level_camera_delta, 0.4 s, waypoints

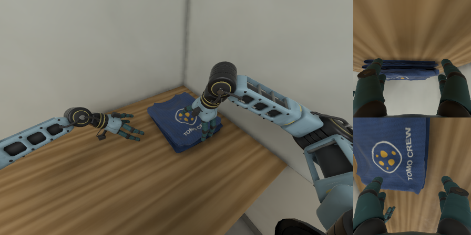R 80 370 335, -15 96 22, 54 27 -79, 112, tips 18 -66 131, 19 66 131, -19 66 131, -19 -67 131. L -202 457 387, 59 70 39, -56 1 83, 112, tips 19 66 131, 19 -66 131, -19 -66 131, -19 66 131. Base. Camera 528, 0 71 70, 100 0 0

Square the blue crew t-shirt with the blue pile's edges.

R533460497510500507500t500500500i500500500m500501500r500499500 L500500500500500500500i500500500m500500500r500500500 B500500500
